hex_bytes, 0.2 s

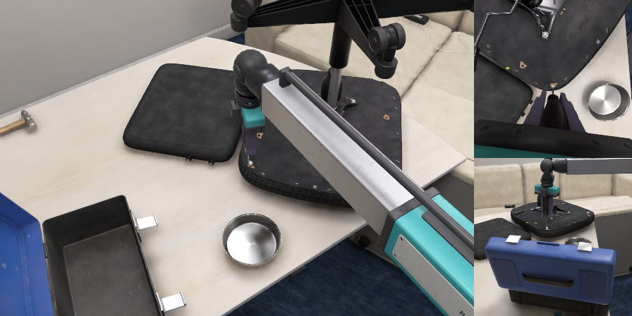R 1 909 821, -3 100 4, 19 5 -98, 32. Camera 1070, -3 76 65, 100 3 0

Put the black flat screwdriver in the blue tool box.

73E8AA78695D76A71AFFF
